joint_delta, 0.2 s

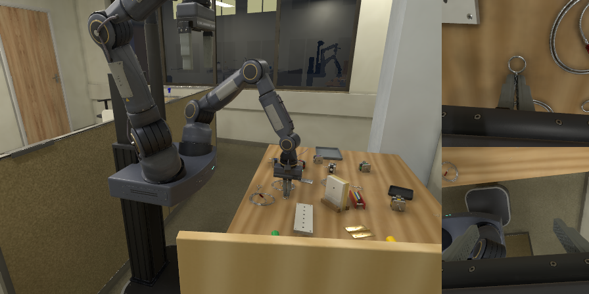R joints 41 -9 38 70 -16 115 -10, 299 -332 547, 0 0 -100, 0 -100 0, 110. L joints -24 62 -21 94 -2 31 102, 490 103 12, 0 0 -100, -100 4 0, 4. Torso joints 512. Base. Camera 563 -948 563, -31 90 -32, 95 32 -2

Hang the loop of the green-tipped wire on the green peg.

L500500500500500500500496 B500500500
